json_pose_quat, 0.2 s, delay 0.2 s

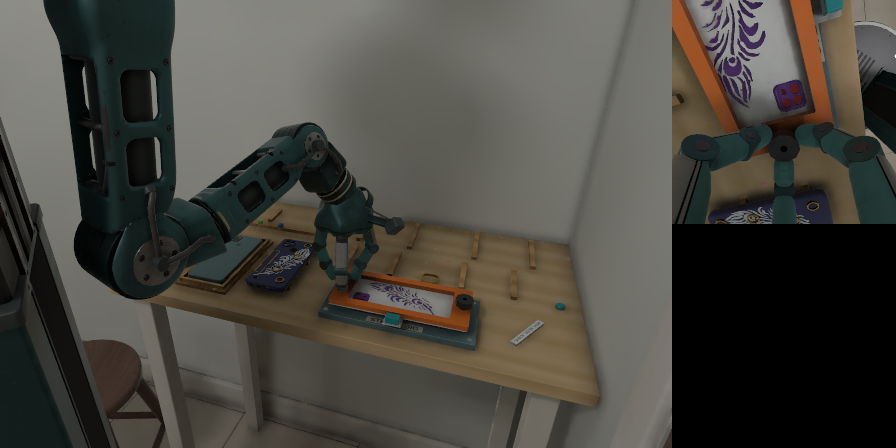R 332 82 52, 0 0 -100, -100 3 0, 24, tips 0 -21 153, 18 10 154, -17 10 153. Base. Camera 29 -495 483, 40 80 -46, 89 -45 0
{"arm": {"position": [0.332, 0.082, 0.052], "rotation": [0.002, 0.695, -0.719, -0.001], "gripper": 0.024, "thumb": [0.000, -0.021, 0.153], "index": [0.018, 0.010, 0.154], "middle": [-0.017, 0.010, 0.153]}, "base": [0.000, 0.000, 0.000]}

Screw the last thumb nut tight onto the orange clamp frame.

{"arm": {"position": [0.331, 0.083, 0.052], "rotation": [0.002, 0.481, -0.877, -0.002], "gripper": 0.018, "thumb": [0.000, 0.011, 0.135], "index": [-0.019, -0.011, 0.124], "middle": [0.017, -0.010, 0.125]}}
